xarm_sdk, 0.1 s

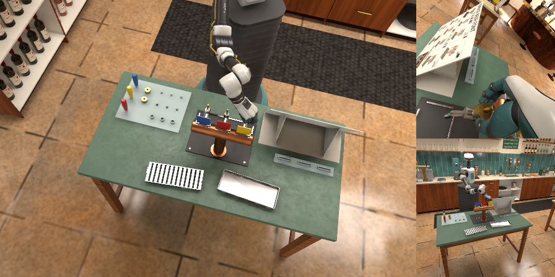R 613 -292 231, 0 0 -100, 79 61 0, 25, tips 15 27 124, 24 66 125, 7 67 125, -10 40 63, -21 40 56. Base. Camera 1254 -804 1552, -40 21 -89, 36 93 6
arm.set_servo_cartesian([612.9, -291.6, 230.8, -179.8, -0.2, 127.7])
arm.set_gripper_position(217)
arm.move_thumb(14.9, 26.9, 123.9)
arm.move_index(23.9, 66.1, 125.2)
arm.move_middle(6.5, 66.8, 125.0)
arm.move_ring(-9.6, 40.2, 62.8)
arm.move_little(-20.9, 39.6, 56.0)
base.move(0.0, 0.0, 0.0)

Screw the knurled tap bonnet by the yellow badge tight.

arm.set_servo_cartesian([612.9, -291.5, 231.0, -179.8, -0.3, 102.2])
arm.set_gripper_position(83)
arm.move_thumb(16.9, 41.9, 119.9)
arm.move_index(22.9, 57.1, 123.2)
arm.move_middle(5.5, 57.8, 122.0)
arm.move_ring(-9.6, 40.2, 60.4)
arm.move_little(-20.5, 40.2, 54.7)
